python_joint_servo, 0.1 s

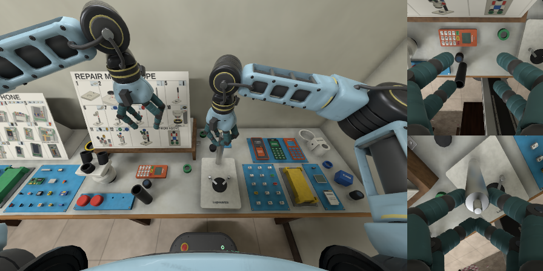R joints 97 28 -87 104 -81 96 24, 416 -54 1005, -3 -2 -100, -60 -80 3, 17, tips 18 -15 129, 19 18 130, -19 4 126, -19 -5 126. L joints 114 47 -91 108 -69 100 -28, 423 168 1087, 0 0 -100, 0 -100 0, 45, tips 19 31 131, 19 -30 131, -19 -30 131, -19 30 131. Torso joints 673. Base. Head 0 50. Camera 130 0 1369, 64 0 -77, 0 -100 0
right.servo_j([1.700, 0.482, -1.511, 1.818, -1.412, 1.683, 0.417])
right.gripper.move(0.017)
right.move_thumb(0.018, -0.015, 0.129)
right.move_index(0.019, 0.018, 0.130)
right.move_middle(-0.019, 0.004, 0.126)
right.move_ring(-0.019, -0.005, 0.126)
left.servo_j([1.990, 0.828, -1.595, 1.887, -1.210, 1.751, -0.483])
left.gripper.move(0.045)
left.move_thumb(0.019, 0.031, 0.131)
left.move_index(0.019, -0.030, 0.131)
left.move_middle(-0.019, -0.030, 0.131)
left.move_ring(-0.019, 0.030, 0.131)
torso.move(0.673)
base.move(0.000, 0.000, 0.000)
head.move(-0.001, 0.872)

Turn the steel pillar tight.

right.servo_j([1.712, 0.467, -1.528, 1.769, -1.395, 1.656, 0.993])
right.gripper.move(0.002)
right.move_thumb(0.019, 0.019, 0.106)
right.move_index(0.019, -0.032, 0.086)
right.move_middle(-0.019, -0.033, 0.090)
right.move_ring(-0.019, 0.033, 0.090)
left.move_index(0.019, -0.031, 0.131)
left.move_middle(-0.019, -0.031, 0.131)
left.move_ring(-0.019, 0.031, 0.131)
head.move(-0.003, 0.871)
